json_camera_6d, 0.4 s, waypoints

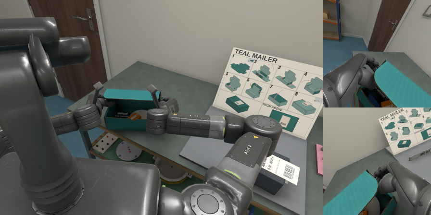R -2 -17 824, -40 -9 91, 89 -28 36, 3, tips 15 38 124, 25 58 126, 7 55 126, -10 43 56, -22 42 51. L -226 -26 833, 47 -2 88, 82 39 -43, 21, tips 15 -30 124, 24 -67 125, 6 -65 125, -10 -41 63, -22 -40 57. Base. Camera 1441, 3 -76 -65
{"right": {"position": [-0.002, -0.017, 0.824], "rotation": [-0.226, -0.955, -0.193, 0.889, -0.283, 0.359], "gripper": 0.003, "thumb": [0.015, 0.038, 0.124], "index": [0.025, 0.058, 0.126], "middle": [0.007, 0.055, 0.126], "ring": [-0.010, 0.043, 0.056], "little": [-0.022, 0.042, 0.051]}, "left": {"position": [-0.226, -0.026, 0.833], "rotation": [0.336, -0.921, -0.194, 0.817, 0.388, -0.427], "gripper": 0.021, "thumb": [0.015, -0.030, 0.124], "index": [0.024, -0.067, 0.125], "middle": [0.006, -0.065, 0.125], "ring": [-0.010, -0.041, 0.063], "little": [-0.022, -0.040, 0.057]}, "base": [0.000, 0.000, 0.000]}

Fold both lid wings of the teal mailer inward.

{"right": {"position": [-0.006, -0.013, 0.827], "rotation": [-0.241, -0.955, -0.175, 0.877, -0.291, 0.382], "gripper": 0.001, "thumb": [0.017, 0.053, 0.119], "index": [0.021, 0.046, 0.122], "middle": [0.005, 0.044, 0.121], "ring": [-0.011, 0.043, 0.056], "little": [-0.021, 0.041, 0.051]}, "left": {"position": [-0.253, -0.009, 0.801], "rotation": [0.341, -0.921, -0.190, 0.815, 0.390, -0.429], "gripper": 0.020, "thumb": [0.015, -0.029, 0.124], "index": [0.023, -0.063, 0.125], "middle": [0.006, -0.065, 0.125], "ring": [-0.010, -0.040, 0.065], "little": [-0.021, -0.039, 0.059]}, "base": [0.000, 0.000, 0.000]}
